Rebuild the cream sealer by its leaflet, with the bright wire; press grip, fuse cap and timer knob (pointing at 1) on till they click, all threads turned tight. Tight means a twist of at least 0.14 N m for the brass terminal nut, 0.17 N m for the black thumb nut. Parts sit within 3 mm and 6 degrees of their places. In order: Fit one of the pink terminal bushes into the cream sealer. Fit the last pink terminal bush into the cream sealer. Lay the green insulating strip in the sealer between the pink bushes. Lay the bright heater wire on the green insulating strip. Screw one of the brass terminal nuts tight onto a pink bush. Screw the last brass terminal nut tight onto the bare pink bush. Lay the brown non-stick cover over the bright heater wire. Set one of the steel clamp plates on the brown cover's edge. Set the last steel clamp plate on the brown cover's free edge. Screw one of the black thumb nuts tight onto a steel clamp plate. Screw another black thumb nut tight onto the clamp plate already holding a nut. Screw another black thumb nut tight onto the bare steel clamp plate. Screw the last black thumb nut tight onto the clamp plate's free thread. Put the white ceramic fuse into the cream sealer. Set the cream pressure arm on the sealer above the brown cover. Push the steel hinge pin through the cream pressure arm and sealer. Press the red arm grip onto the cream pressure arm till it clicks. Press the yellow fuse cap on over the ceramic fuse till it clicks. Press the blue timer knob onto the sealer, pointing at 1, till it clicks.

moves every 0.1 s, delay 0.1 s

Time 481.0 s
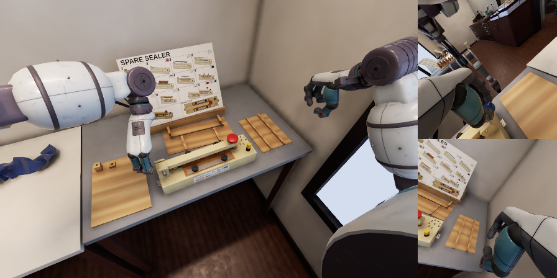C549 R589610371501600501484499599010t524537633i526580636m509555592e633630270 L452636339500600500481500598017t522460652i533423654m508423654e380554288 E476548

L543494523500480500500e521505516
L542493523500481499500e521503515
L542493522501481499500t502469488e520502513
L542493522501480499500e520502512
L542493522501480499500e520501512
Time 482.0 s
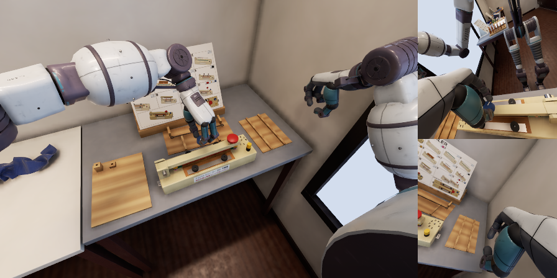C549 R589610371501600501484500599010t524537633i526580636m509555592e633630270 L494629359500600499426500567017t521460652i533423654m508423654e404555303 E476548

L547492525502481499500e527496512
L548493526502481500500e530495512
L549493526501482500500e532503512
L549496526501484499500e534513510
L547505525501485499500e535525508
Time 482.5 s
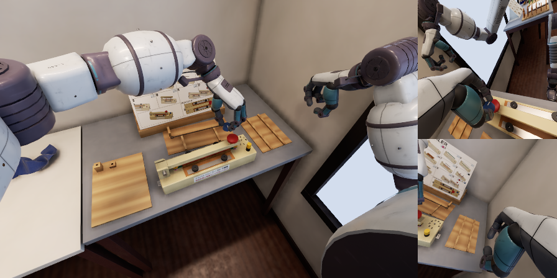C549 R589610371501600501484499599010t524537633i526580636m509555592e633630270 L520624373499600499407500537017t521460652i533423654m508423654e419554310 E476548

L538515520502488500500e531525505
L524529512502493500500e522524502
L510535506e512521499
L502534503e506519498
L499527501e503515497
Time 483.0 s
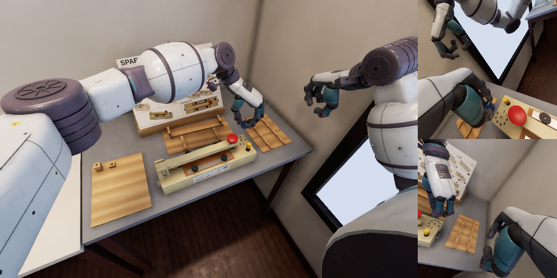C549 R588610371500600501484500599010t524537633i526580636m509555592e632630270 L536633381500600500402500521017t521460652i533423654m508423654e434565312 E476548

L499521500e501511498
L500513500e501507498
L500507500500499500500
hold
hold
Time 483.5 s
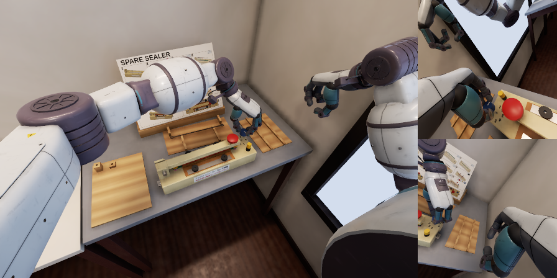C549 R589610371500600501484499599010t524537633i526580636m509555592e632630270 L536642381500600500402500521017t521460652i533423654m508423654e435570311 E476548

hold
L500501500500501499500
L499503500499501498500
L498506500498501497500
L497506500498501497500
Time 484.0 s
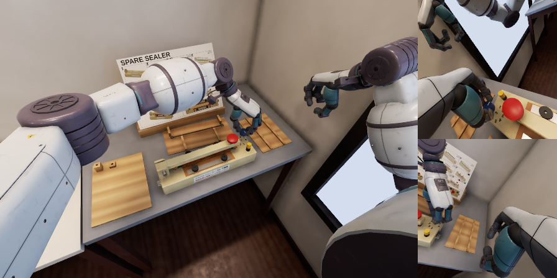C549 R589610371500600501484499599010t524537633i526580636m509555592e632630270 L536643381501600500402501521017t521460652i533423654m508423654e435571311 E476548

L498506500498501497500
L499506500
L500507500
L500506500
L500505500
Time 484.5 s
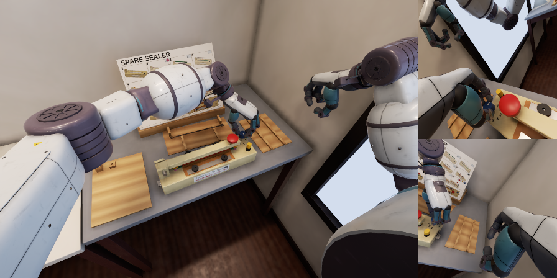C549 R589610371500600501484499599010t524537633i526580636m509555592e632630270 L536646381505600497403506522017t521460652i533423654m508423654e435575310 E476548

L500506500
L500506500
L500506500
L501504500
L501504500
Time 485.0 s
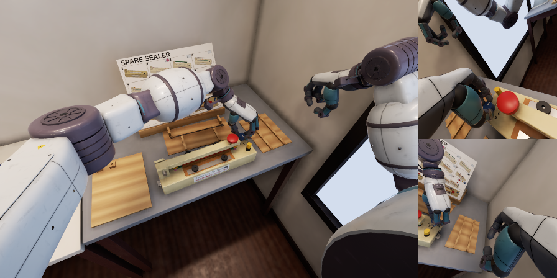C549 R589610371500600501484499599010t524537633i526580636m509555592e632630270 L535649381505600497403506522017t521460652i533423654m508423654e436577310 E476548

L500504500
L500505500
L500504500
L500504500t502470488i497518493
L500504500
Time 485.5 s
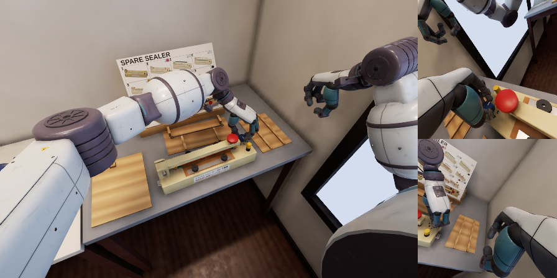C549 R589610371500600501484499599010t524537633i526580636m509555592e632630270 L536651381505600497403506522017t521460652i533423654m508423654e437579309 E476548

L500504500e501499501
L500503500
L500502500
L500503500
hold
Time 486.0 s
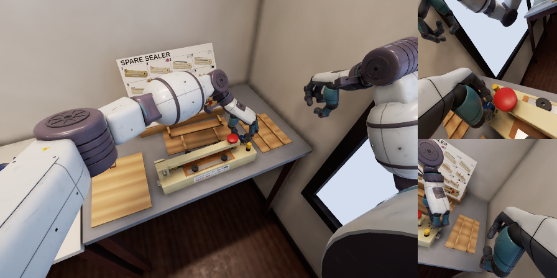C549 R589610371500600501484499599010t524537633i526580636m509555592e632630270 L536653381505600497403506522017t520460652i533423654m508423654e437579310 E476548

hold
L500500500
hold
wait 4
L501501500t505462483i497521491m500519491
L501503500t505460482i497522491m500520490
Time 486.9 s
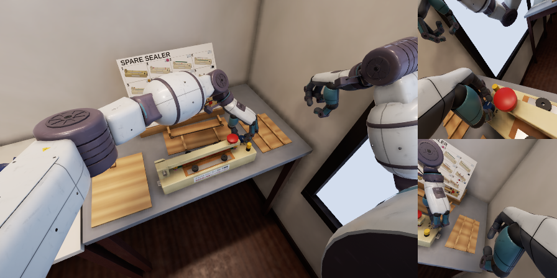C549 R589610371500600501484499599010t524537633i526580636m509555592e632630270 L536652381505600497403505522017t520460652i533423654m508423654e437579310 E476548

L500505500
L500506500t506460482i497522491
L500507500
L500509500
L500510500
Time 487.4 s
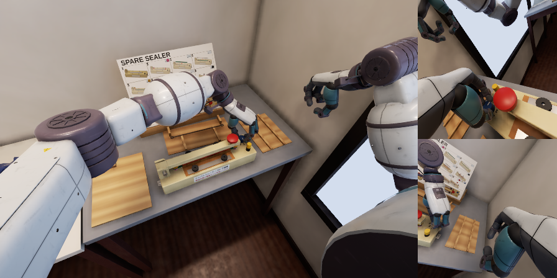C549 R589610371500600501484499599010t524537633i526580636m509555592e633630270 L536653381505600498403506522016t520460652i534424654m508422654e437579310 E476548

L500511500t507459481i496520493
L501512500
L501513500
L501514500
L501516500
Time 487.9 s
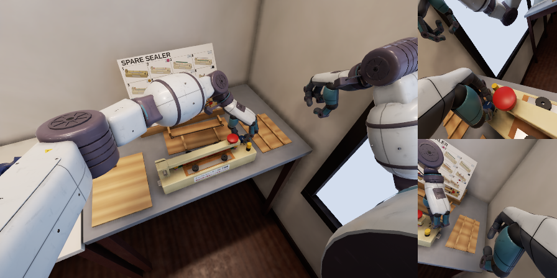C548 R589610371501600501484499599010t524537633i526580636m509555592e633630270 L536653382506600498403506522016t520459652i534424654m508422654e438580310 E476548

L501517500
L501518500
R501502503 L501501501
hold
hold
hold
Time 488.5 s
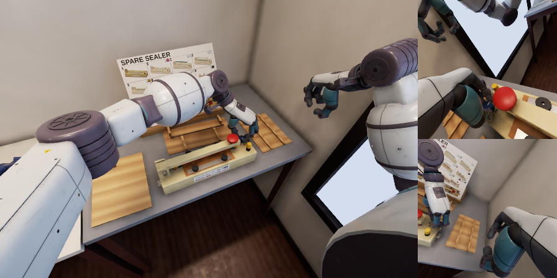C549 R589610371501600500484500599010t524537633i526580636m509555592e633630270 L536653381505600498403506522016t520460652i534424654m508422654e438580310 E476548

hold
hold
L501502500500497500500
L500501500500494500500
L500501500500493500500
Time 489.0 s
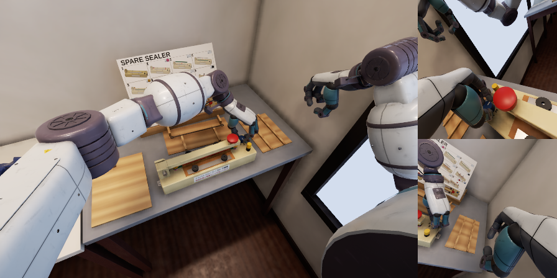C549 R589610371500600501484499599010t524537633i526580636m509555592e633630270 L536653381505600497403505522016t520460652i534424654m509422654e437580309 E476548

L500501500500493500500
L501502500500495500500
hold
hold
Lt506468487i497515494m499516493
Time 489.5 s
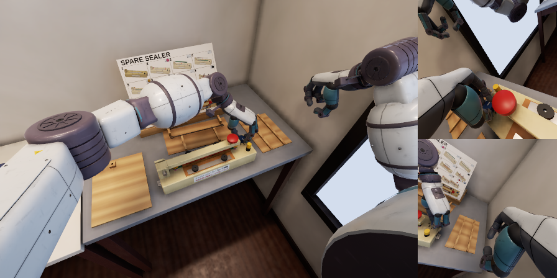C549 R589610371500600501484499599010t524537633i526580636m509555592e633630270 L536653381505600498401505512016t519460652i534424654m509422654e433580309 E476548

Lt502489497i499505498m500506498
Lt500501500i500499500m500499500
hold
Li500499500m500499500
L500501501t500500499m500499500
Lt500502500i500497500m500497500
Lt501507500i499493500m500493500
L500501500t502509501i499491500m500492500
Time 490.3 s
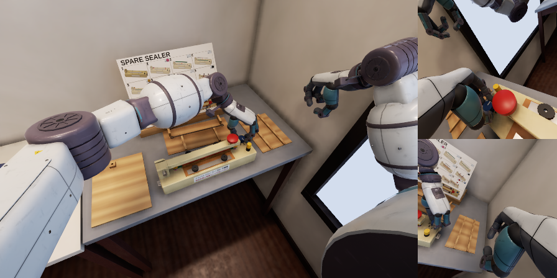C549 R589610371500600501484499599010t524537633i526580636m509555592e632630270 L536653381505600498401505512024t518464652i535420654m508418654e433580309 E476548

Lt502506501i499494500m500496500
Lt502502500i500498500
Lt501499500i500501500m500502500
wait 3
L500500500
L500499500
L500493500
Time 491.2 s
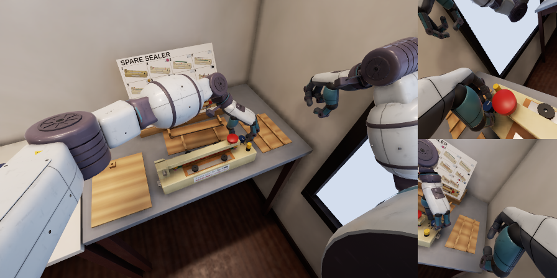C549 R589610371500600501484499599010t524537633i526580636m509555592e632630270 L536653381505600498401505512035t521470653i534414654m508414654e433580308 E476548

L500487500e497490502
L500477500e495484503
L500471500e494482503
L500462499e492479503
L499458496e489477503
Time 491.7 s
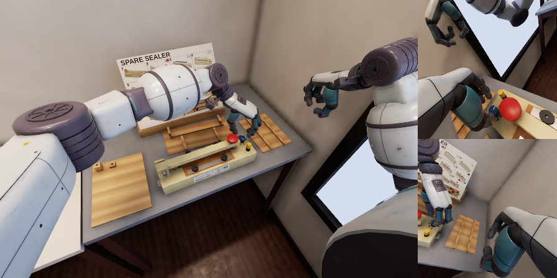C549 R588610371500600501484499599010t524537633i526580636m509555592e632630270 L536643381505600498401505512035t521470653i534414654m508414654e431575310 E476548

L498458489e483476501
L496465481e478480498
L495476476e476486496
L495486475e477491494
L496494478
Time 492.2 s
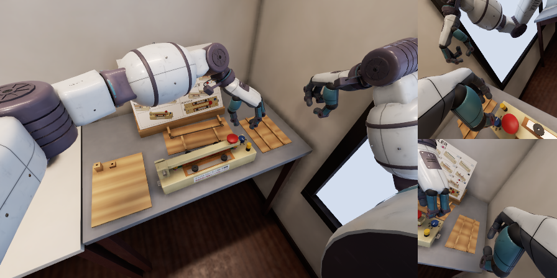C549 R588610371500600501484499599010t524537633i526580636m509555592e632630270 L534626373505600499401505512035t521470653i534414654m508414654e422564309 E476548

L498496485
L498498492
hold
L500500500
hold
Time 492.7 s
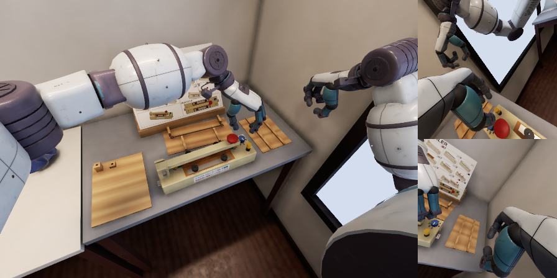C549 R588610371500600501484499599010t524537633i526580636m509555592e632630270 L533625368505600498401505512035t521470653i534414654m508414654e416562308 E476548

hold
hold
hold
hold
hold
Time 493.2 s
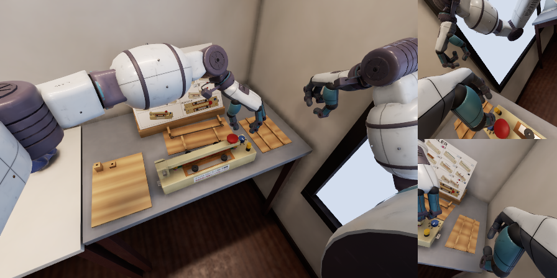C549 R588610371500600501484499599010t524537633i526580636m509555592e632630270 L533625368505600498401506512035t521470653i534414654m508414654e417563308 E476548

hold
hold
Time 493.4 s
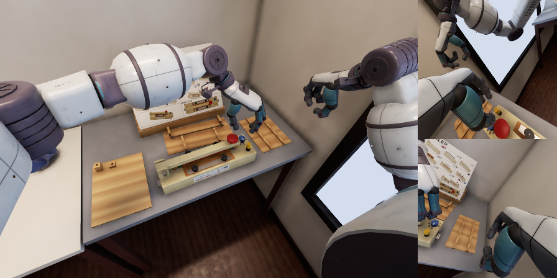C549 R588610371500600501484499599010t524537633i526580636m509555592e632630270 L533625368505600498401506512035t521470653i534414654m508414654e417563308 E476548

hold
hold
hold
hold
hold
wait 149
done
